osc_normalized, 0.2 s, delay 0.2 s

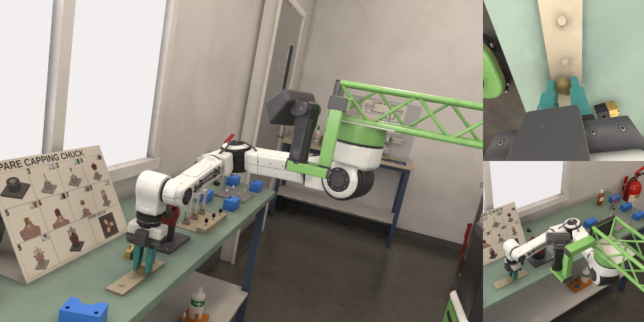R 790 218 28, 0 0 -100, 99 10 0, 23. Base. Camera 296 1124 564, 28 -94 -20, -93 -32 17

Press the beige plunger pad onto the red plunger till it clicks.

[0.046, -0.131, 0.236, 0.000, -0.003, -0.183, 1.00, 0.000, 0.000, 0.000]
